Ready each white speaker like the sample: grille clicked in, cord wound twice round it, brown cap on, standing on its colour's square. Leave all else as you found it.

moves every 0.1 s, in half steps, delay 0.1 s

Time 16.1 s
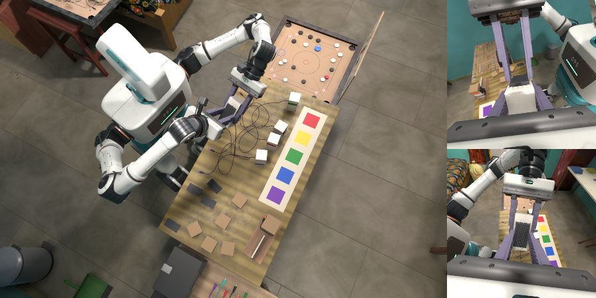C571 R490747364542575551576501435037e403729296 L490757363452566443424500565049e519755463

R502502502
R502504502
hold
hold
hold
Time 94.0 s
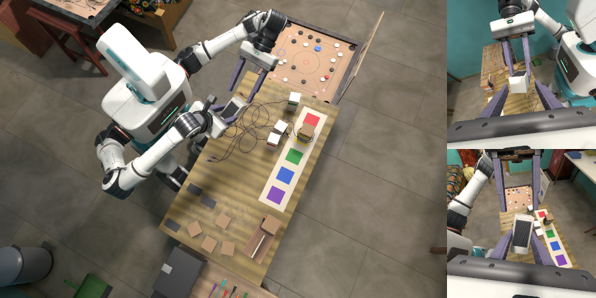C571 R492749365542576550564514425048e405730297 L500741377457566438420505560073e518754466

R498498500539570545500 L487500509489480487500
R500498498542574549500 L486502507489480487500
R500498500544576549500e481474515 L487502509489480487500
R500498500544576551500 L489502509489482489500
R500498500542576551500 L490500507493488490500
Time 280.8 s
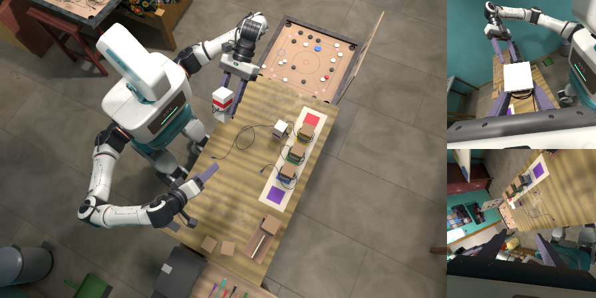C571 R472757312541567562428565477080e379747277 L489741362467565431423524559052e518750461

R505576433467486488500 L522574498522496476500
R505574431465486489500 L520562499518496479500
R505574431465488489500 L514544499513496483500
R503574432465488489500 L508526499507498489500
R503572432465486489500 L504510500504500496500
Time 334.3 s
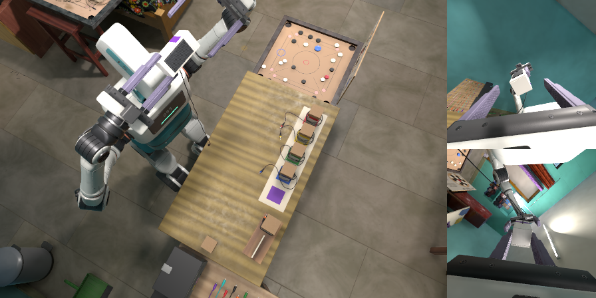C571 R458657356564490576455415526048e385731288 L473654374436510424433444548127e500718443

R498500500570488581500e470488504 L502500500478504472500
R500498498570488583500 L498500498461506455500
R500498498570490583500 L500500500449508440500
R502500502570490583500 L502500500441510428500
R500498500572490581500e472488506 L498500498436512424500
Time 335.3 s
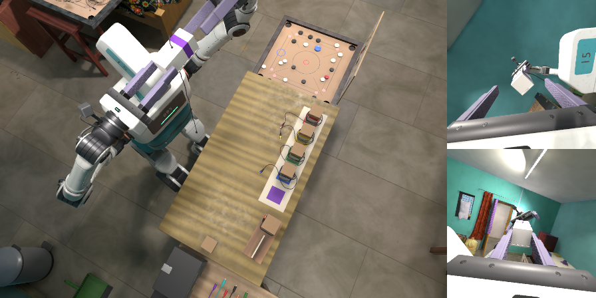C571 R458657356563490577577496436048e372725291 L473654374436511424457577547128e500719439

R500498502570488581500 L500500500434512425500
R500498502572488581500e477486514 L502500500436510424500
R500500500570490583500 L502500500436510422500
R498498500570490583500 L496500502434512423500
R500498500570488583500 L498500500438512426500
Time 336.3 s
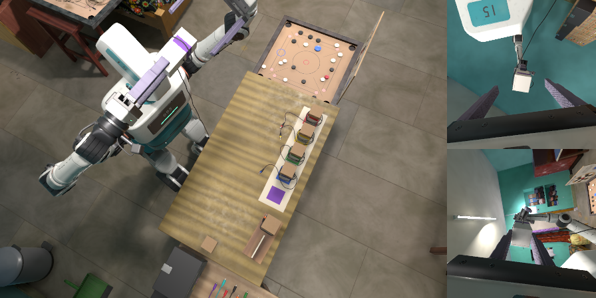C571 R458657356564490576476591533048e362718299 L473654374436511424566558453128e500719435

R500500498522496522500 L484504479
L480504477
L483502483
R500498502500500500500 L491502493
L500500498500500500500
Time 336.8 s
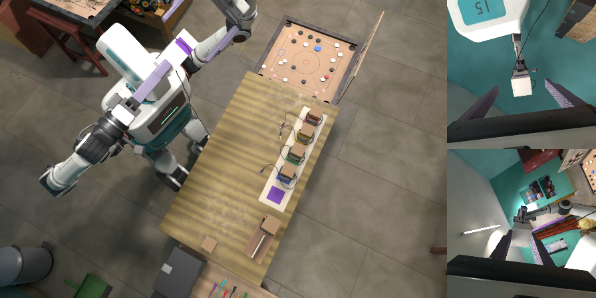C571 R458657356564489576461581543048e363718298 L469655369436511424567557452128e502721434

hold
hold
hold
hold
hold
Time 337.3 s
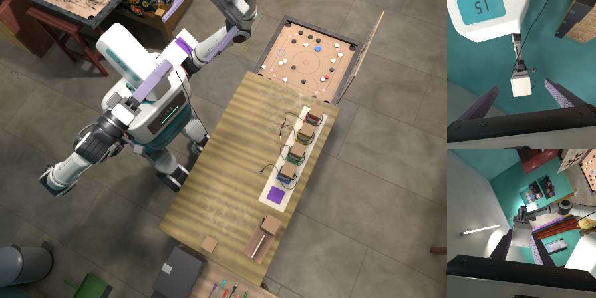C571 R458657356564490576461581543048e363718299 L469655369436511424567557452128e501721434

hold
hold
hold
hold
hold
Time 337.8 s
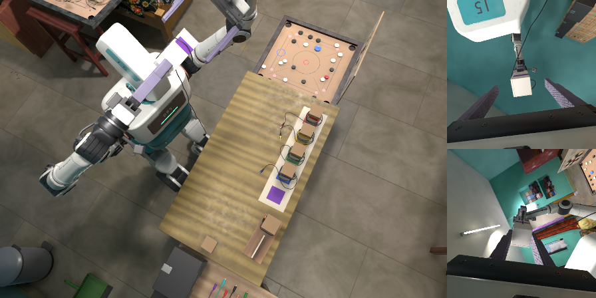C571 R458657356564490576461581543048e363718298 L469655369436511424567557452128e501721434

hold
hold
hold
hold
hold
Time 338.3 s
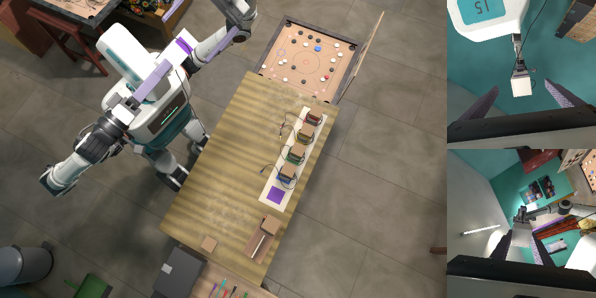C571 R458657356564490576461581543048e363718298 L469655369436511424567557452128e501721434

hold
L500500500500500500460
L500500500500500500460
L500500500500500500460
hold
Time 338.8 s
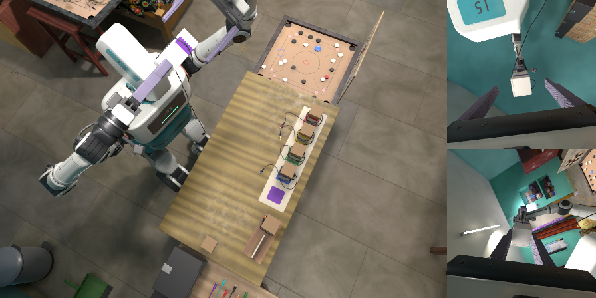C571 R458657356564490576461581543048e363718298 L469655369436511424567557452128e501721434

hold
L498500500500500500460
L498500500500500500460
L500500500500500500460
L500500500500500500460
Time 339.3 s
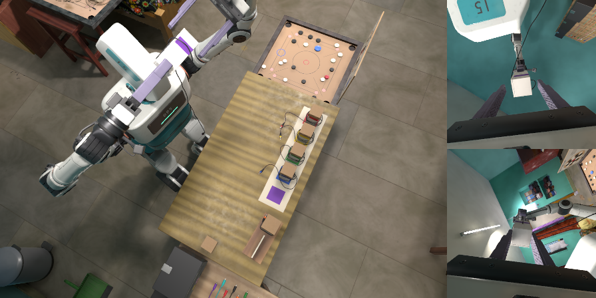C571 R458657356564490576461581543048e363718298 L469655369436511424567557452088e501721434

L500500500500500500460
L500500500500500500460
L500500502500500500490
L500500502500500500490
L500500500500500500490
hold
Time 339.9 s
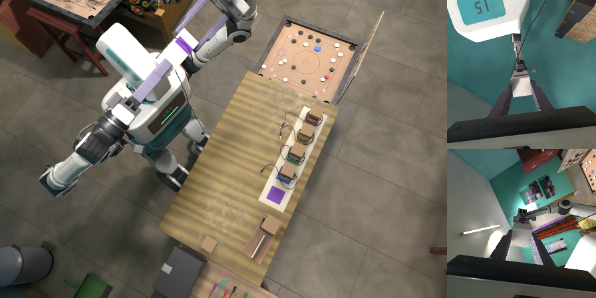C571 R458657356564490577461581543048e363718298 L469655369436511424567557452048e502721434

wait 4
R500500500500500500535
hold
hold
R500500500
hold
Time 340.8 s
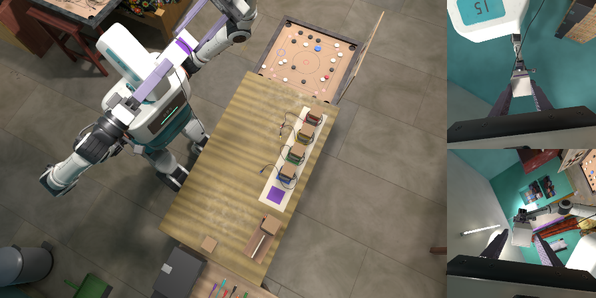C571 R458657356564490576461581543082e363718299 L469655369436512424567557453048e501721434

hold
R500498500500500500540 L500496502
R500494500498500502540 L500492502496500502500
R500488502496500502522 L500488500494500504500
R500482502494500504500 L500486500492500507500
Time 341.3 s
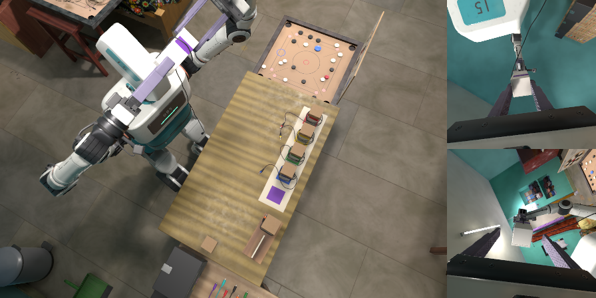C571 R458656356564490577461581543123e363717299 L469655369436511424567557452048e501720434

R500480500494500506500 L500486502492500507500
R500482500494500504500 L502484502494500506500
R500488500492502497500 L500488500501500510500
R500494500485502487500 L498494498509500517500
R498498500472502468500 L500498500524498532500
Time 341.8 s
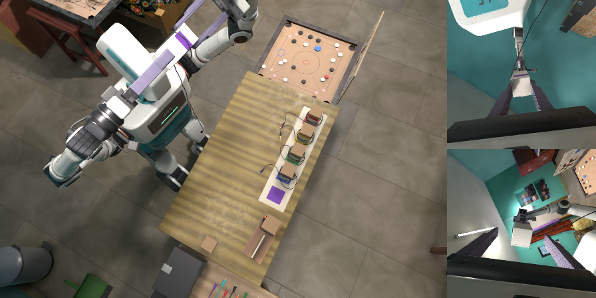C571 R458652356564497577459583538126e368713304 L469651369436504423563559450048e503722434

R500500500456502447500 L500500500544498553500
R500500500443502430500 L500498500557498570500
R500500498434502423500 L500498500564498580500
R500500498430504419500 L500498500568496583500
R500500500430504417500e511508489 L500498502570496583500
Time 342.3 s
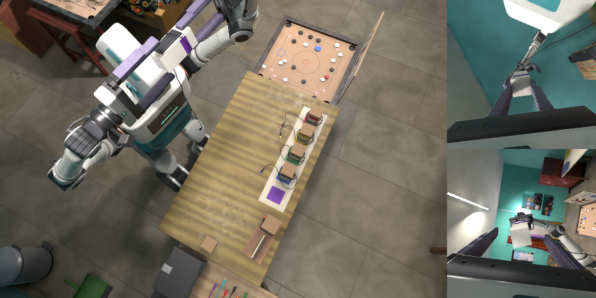C571 R458652356564497577509599496126e371715302 L469651369436503424521597486048e503722436

R500500502430502417500 L500498502570498583500
R500500500430502417500 L500498500570498585500
R502500498430502417500e513510489 L500498498568496585500
R500500500430502417500 L500500500568496583500
R498500504430502417500 L500500502570496583500
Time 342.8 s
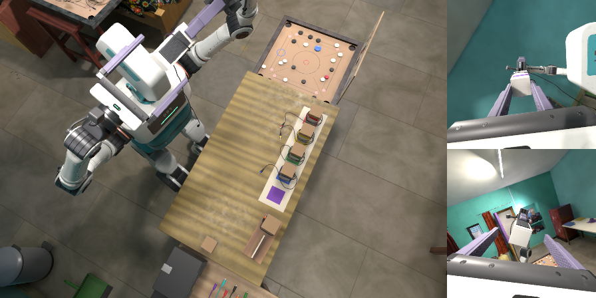C571 R458652355564497576570541442126e375717299 L469651369436503423447570547048e503721439

R500500502430502417500 L500498500570496585500
R500500498430502417500e516508495 L500498500570496585500e491494517
R500500500430504417500 L500498500570498585500
R498500502430504417500 L500498502568496583500
R500500500430502417500 L500498500568496583500
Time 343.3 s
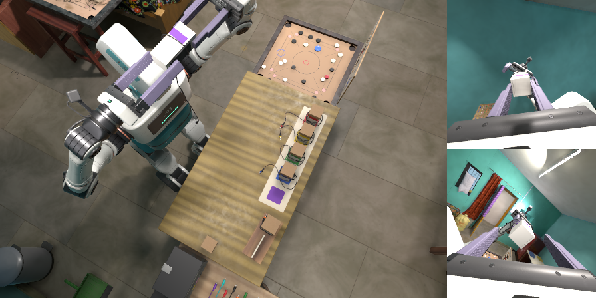C571 R458652356564497576561442446126e379720297 L469651369436503424426473561048e501720443

R502500498430502417500 L502498500570496585500
R500500500430502417500e516506497 L502498500570498585500
R498500502430504417500 L500498500570498583500
R500500502430504417500 L498498500570496583500
R500500500432502419500 L498500500568496581500
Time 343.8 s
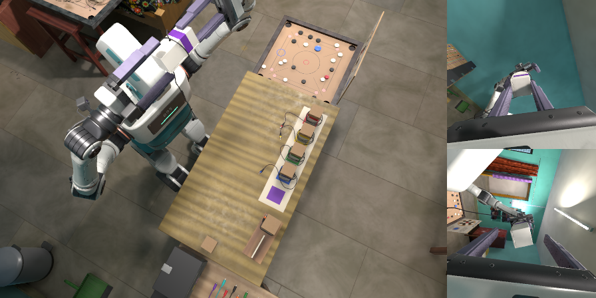C571 R458652356564497576491400503126e384722295 L469651369436503424478403514048e500719445

R500500500434502425500 L500500500562496578500e495494518
R500500500447502440500 L502498500551498562500
R500500500465502458500 L498498502535498542500
R500500500480502477500 L498498500520500523500
R500500500493500490500 L500500500507500510500
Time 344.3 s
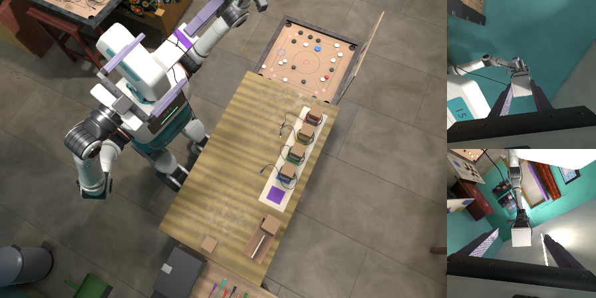C571 R458652356564497577437441550126e390724295 L469651369436503423540416463048e498717448

hold
R500500500
hold
hold
hold
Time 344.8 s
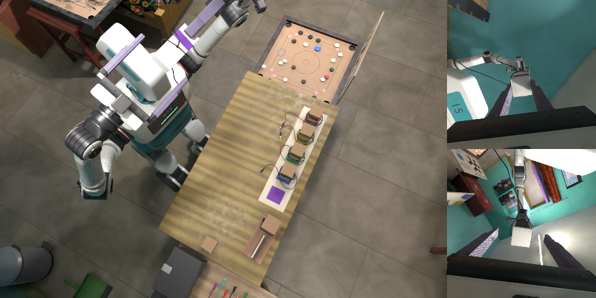C571 R458652356564497577436443551126e390724295 L469651369436503423542418461048e498718448

L500498500500500502500
hold
hold
hold
R500500500500500500460
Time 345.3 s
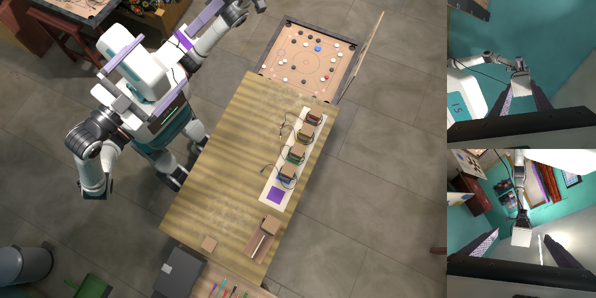C571 R458652356564497577436443551126e390724295 L469651369436503423543418461048e498717448

R500500500500500500460
R500500500500500500460
hold
hold
R500500500500500500460
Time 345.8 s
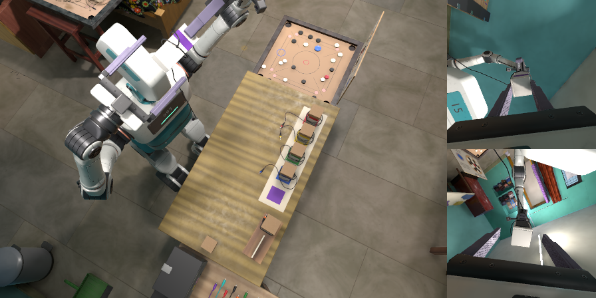C571 R458652356564497577436443551105e390724295 L469651369436503423543418461048e498717448

R500500500500500500460
R500500500500500500460
R500500500500500500460
R500500500500500500460
R500500500500500500460
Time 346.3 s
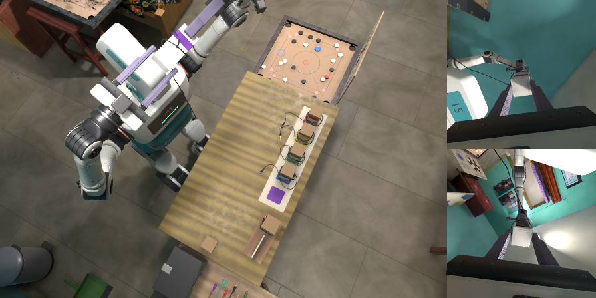C571 R458652356564497577436443551048e390724295 L469651369436503423543418461048e498717448

R500500500500500500490
R500500500500500500490
R500500500500500500490
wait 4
L500500500500500500535
hold
hold
R498498500
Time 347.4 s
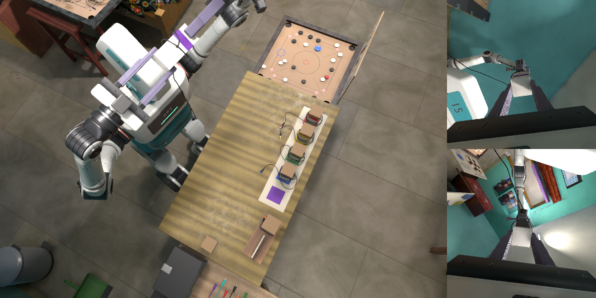C571 R458652356564497577436443551048e390724295 L469651369436503423543418461055e498717448

hold
hold
R500498500500500500500 L500502500498500500540
R500500500498500502500 L500504500496500502540
R500504502494500504500 L500508500494500504522
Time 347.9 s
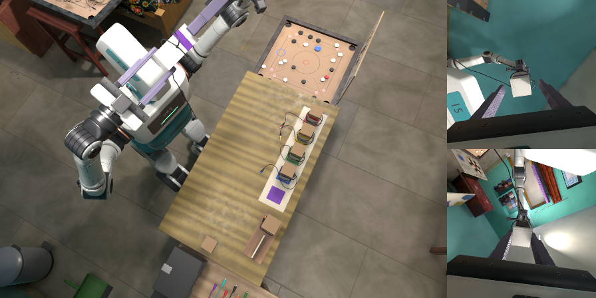C571 R458652356564497577436443551048e390724295 L469651369436503423543418461105e498718449

R500504502492500507500 L500512500492500507500
R500504500492500507500 L500514500491500509500
R500504500492500507500 L500512502492500507500
R500504500499502508500 L500510502490500499500
R500500500509502515500 L498504500485500487500
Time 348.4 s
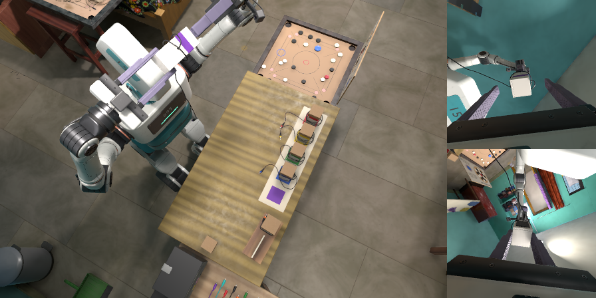C571 R458653356564507577440443555048e390720300 L469654369436493423548418467127e504725455

R500498498526504528500 L500500498474498468500
R500498500544506547500e486498495 L500500498456494447500
R498498498555506564500 L500500500443492432500
R498498500564508574500 L500500502434492423500
R500500502568510577500 L500500502430492419500
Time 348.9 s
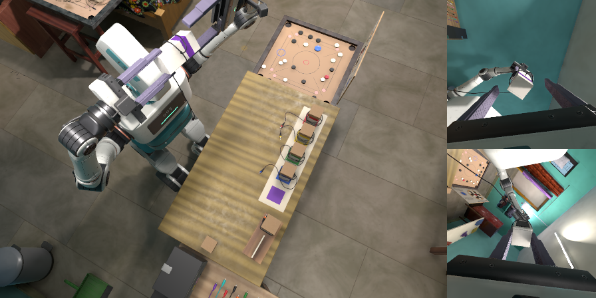C571 R458654355564509576469412536048e388718301 L469655369436492423513401499127e507727453

R500500500568508577500 L500500498430492419500e509508487
R500498500568508579500 L500500498430492417500
R500498500568508579500e482492503 L500500500430492417500
R500498500568510579500 L500500500432492421500
R500498498568510579500 L500500500436492426500
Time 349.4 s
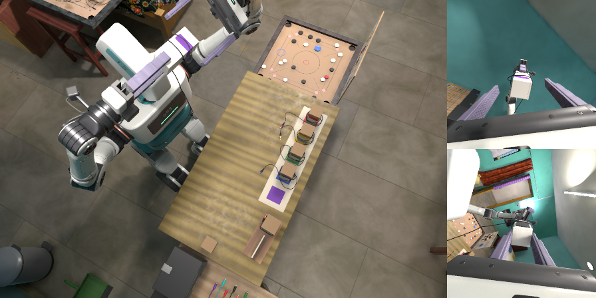C571 R458654356564509577542413475048e385717301 L469655369436492424442440555127e510730449

R498498500570510577500 L498500500450494442500
R500498500570510577500 L500500500467496460500
R500498500568508579500 L500500500482498477500
R500498500568508579500
R500500502568508579500e482492507
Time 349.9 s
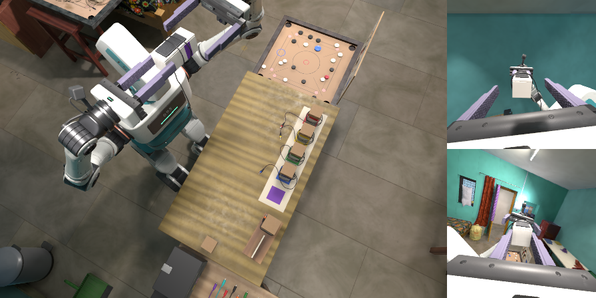C571 R458654356564508576577494436048e381715302 L469655369436492424424499565127e511731445

R498498500568510579500 L500500500500500500500
R498498498568510579500 L498500500
R500498500568508579500 L498500500
R502498500568508579500
R500498500568510579500
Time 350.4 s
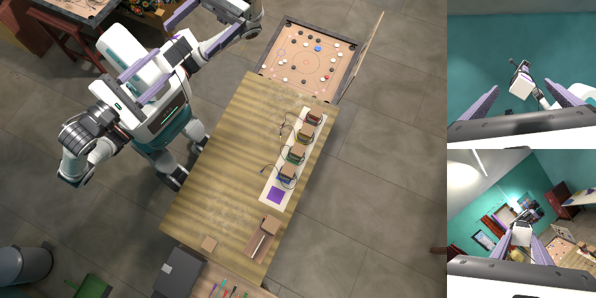C571 R458654356564509577541580457048e378713304 L469655369436492424424500565127e511731445

R498498500568510579500e481492509
R498498500568510579500
R500500500568510579500
R502500500568508579500
R500498500568508579500
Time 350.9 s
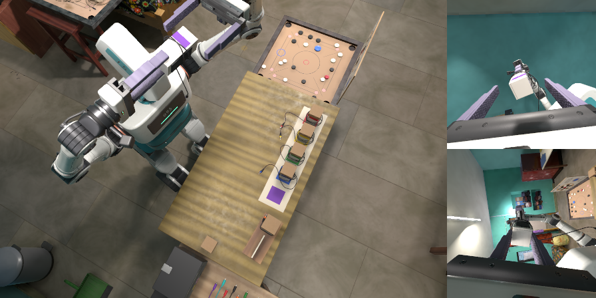C571 R458654356564509576467593517048e374711307 L469655369436492424424500565127e511731445

R498498502568508579500
R498498502566510575500
R500500498559508570500e487492513
R500500498548506555500
R500498500533504536500
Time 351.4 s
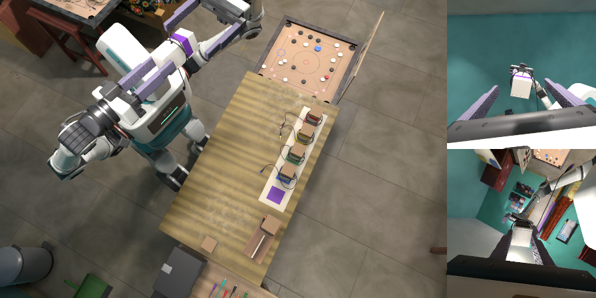C571 R458654356564509576424524561048e372709309 L469655369436492424424500565127e511731445

R500498500518502521500
hold
hold
hold
hold
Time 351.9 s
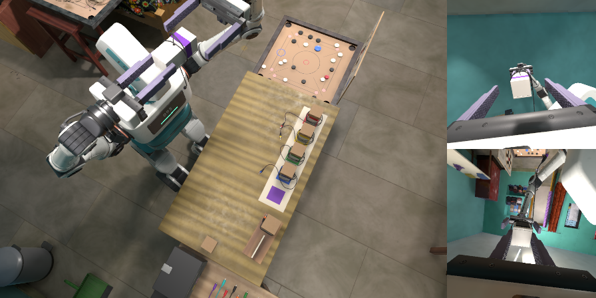C571 R458654356564509577423500564048e371709310 L469655369436492424424500565127e511731445

hold
hold
hold
hold
hold
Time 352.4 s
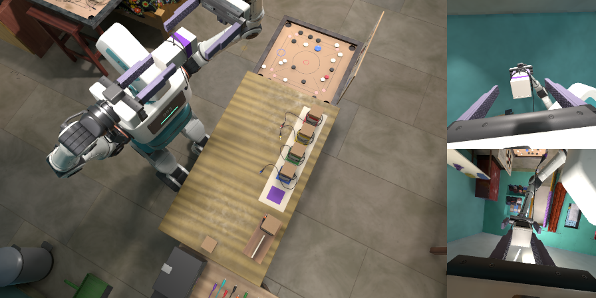C571 R458654356564509577423500564048e371709310 L469655369436492424424500565127e511731445

hold
L498500496496500502500
L491500489491500509500
L485500483485498513500
L480500477479500518500
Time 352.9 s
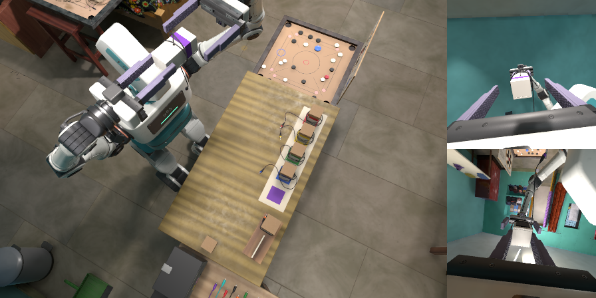C571 R458654356564509577423500564048e371709310 L468655368436488424424500564127e512733446

L478500474476500522500
L476502472474500522500
L476502474474500522500
L476502476474500522500
L480502477475500520500
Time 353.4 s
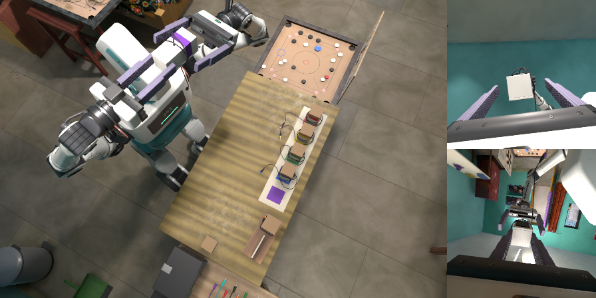C571 R458654356564509577423500564048e371709310 L462655361442460430423500564127e519745446

L485500483481500515500
L491500489487500511500
L496500496
hold
hold
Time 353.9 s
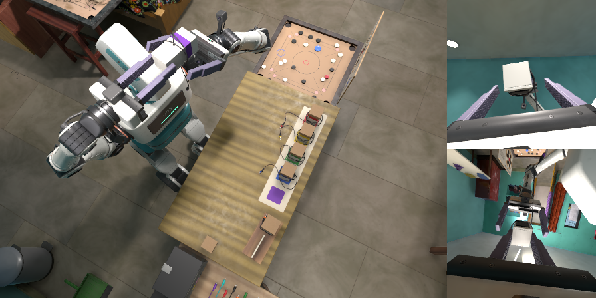C571 R458654356564509577423500564048e371709310 L459656357448442437423500564127e521750442

L500500500500500500460
L500500500500500500460
L500500500500500500460
hold
L500500500500500500460
L500500500500500500460
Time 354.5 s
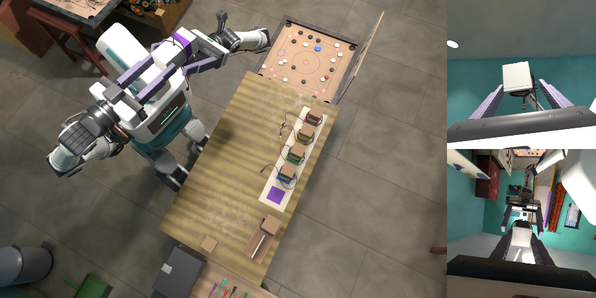C571 R458654356564509577423500564048e371709310 L459656357448442437423500564087e521750442

L500500500500500500460
L500500500500500500460
L500500500500500500460
L498500500500500500490
L498500500500500500490
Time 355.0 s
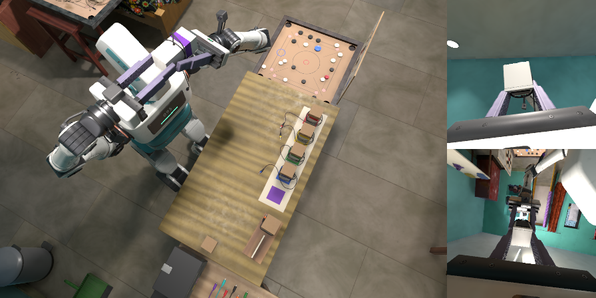C571 R458654356564509577423500564048e371709310 L459655357448442437423500564052e521750442

L498500500500500500490
L498500500500500500490
L498500500500500498490
L498500500500500498490
L498500500500500500490
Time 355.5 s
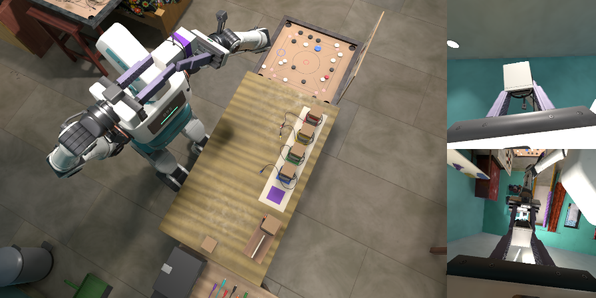C571 R458654356564509577423500564048e371709310 L459655357448442437423500564052e521750442

L498500500500500500490
hold
hold
hold
hold
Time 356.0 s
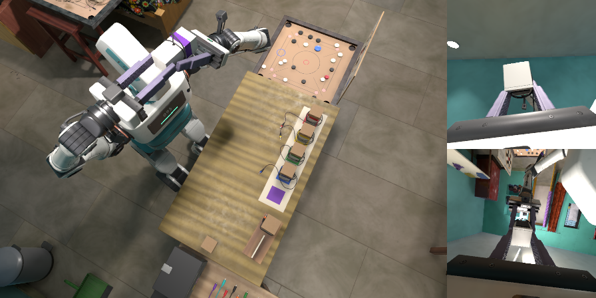C571 R458654356564509577423500564048e371709310 L459655357448442437423500563052e521750442

R502500500502502500532
hold
hold
R502498500
hold
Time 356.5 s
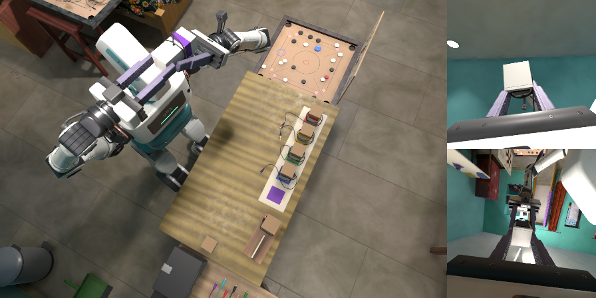C571 R458654356564508577423500564048e371709310 L459656357448442437423500564052e521750442

hold
R500500500500500500500
hold
R494500496
R487500485
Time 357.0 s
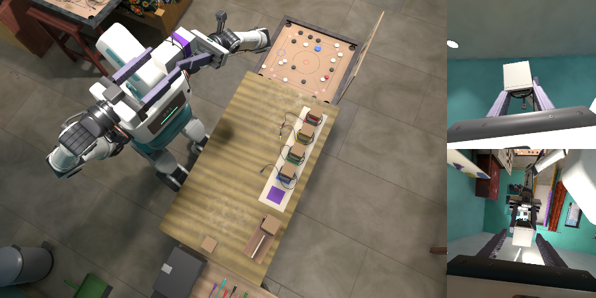C571 R458653355564508576423500564080e371709310 L458656357448442437423500564052e521750442

R476506470498500500500 L502504500502500498500
R469518456492498499500 L504514500506500496500
R474544452484494497500 L510532499511498489500
R487574453476490496500 L514552499517496483500
R497594458470488496500 L520568499520496476500
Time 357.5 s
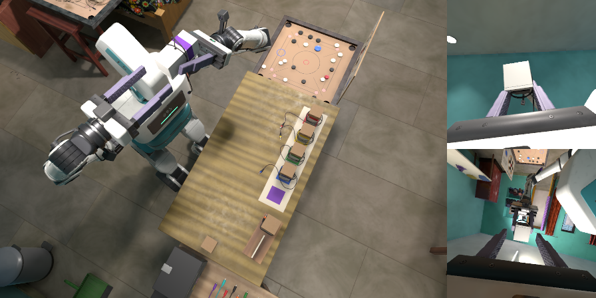C571 R451663344561515578421509561080e368713303 L460663357445452432422501562052e522752445

R503606460468486496500 L522578500524496472500e500512534
R507610461466486496500 L524582500526494472500
R507610461466486496500e496520476 L524582500526494472500
R505610462464486495500e495518480 L524582500526494472500
R507612459464486495500e494522478 L524584500526494472500
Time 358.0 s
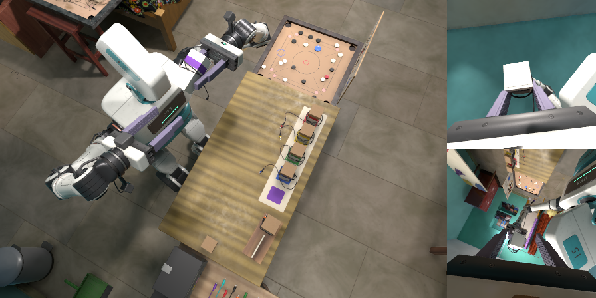C571 R453693333552537577415530543080e366720295 L467685357440485422420508560052e521755454

R507610459466486496500e496522478 L526584500526494472500
R507608459466488496500e495522480 L528582500524494472500
R507610459464488495500e495522482 L528582502526494472500
R507610457464486495500e495520482 L526582504526494470500
R507608457466486494500e493520482 L528582504526494472500
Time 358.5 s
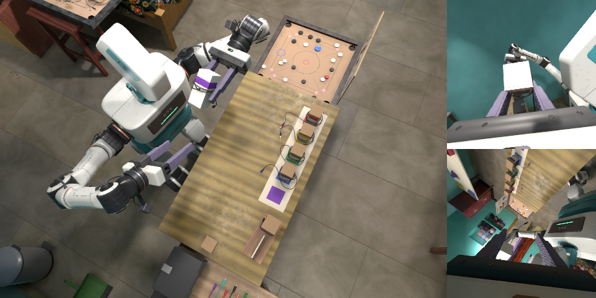C571 R455720323546557568413544522080e365726290 L474706357444517419420514558052e521754458

R507608457466486496500 L528582504526494472500
R507608455464488497500 L530582504526496472500
R509606455464488495500 L531582506526496472500
R507604453466486494500 L531582506526494472500
R504600452466486494500e489518489 L529580506524494472500
